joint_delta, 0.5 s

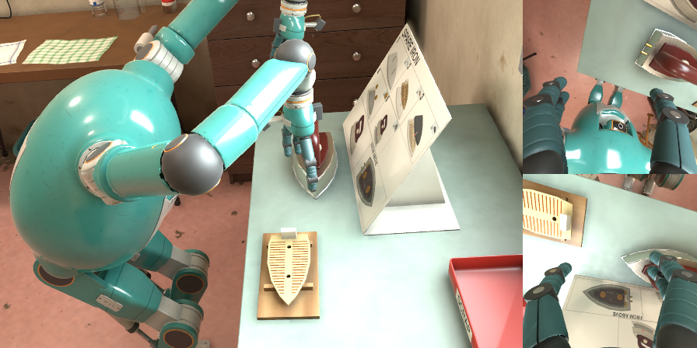R joints 149 76 -90 107 -60 95 136, 462 -182 124, 0 0 -100, -29 96 0, 111, tips 0 -65 146, 12 63 147, -12 63 147. L joints 152 70 -88 99 -47 102 -5, 430 141 171, -18 -5 -98, 33 -94 -1, 120, tips 0 68 148, 12 -69 148, -12 -69 148. Torso joints 320. Base. Camera 491 -1167 830, -9 80 -59, 99 4 -9

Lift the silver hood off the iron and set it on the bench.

R486315583365503542128468t500512499i500478499m500478499 L403524442442638292778494t500502499i500500498m500500498 T501
